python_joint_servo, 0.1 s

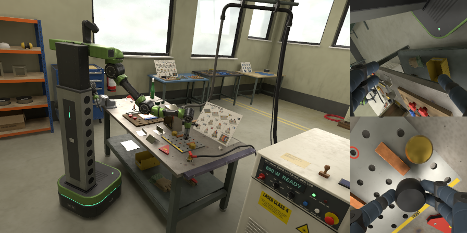R joints 83 43 55 41 -104 86, 226 -824 841, 1 0 -100, -95 -32 -1, 35, tips 0 -26 144, 12 26 146, -12 28 146. L joints 0 -26 142 17 -103 -130, 251 96 863, -31 -66 -69, 68 35 -64, 89, tips 0 54 145, 12 -53 147, -12 -53 147. Torso joints 558. Base. Camera -1273 -1316 1617, 86 35 -36, 41 -91 10
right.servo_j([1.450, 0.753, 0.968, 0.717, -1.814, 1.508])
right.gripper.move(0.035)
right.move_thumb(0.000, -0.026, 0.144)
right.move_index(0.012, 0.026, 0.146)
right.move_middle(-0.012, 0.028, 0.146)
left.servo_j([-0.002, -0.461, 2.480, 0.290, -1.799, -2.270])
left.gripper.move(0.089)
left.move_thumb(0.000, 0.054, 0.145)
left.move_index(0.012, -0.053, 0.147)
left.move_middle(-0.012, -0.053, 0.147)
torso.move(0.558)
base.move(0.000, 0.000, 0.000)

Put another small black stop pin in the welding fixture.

right.servo_j([1.483, 0.739, 0.891, 0.695, -1.768, 1.430])
right.gripper.move(0.020)
right.move_thumb(0.000, 0.004, 0.131)
right.move_index(0.012, 0.000, 0.136)
right.move_middle(-0.012, -0.001, 0.136)
left.servo_j([-0.001, -0.461, 2.479, 0.290, -1.798, -2.270])
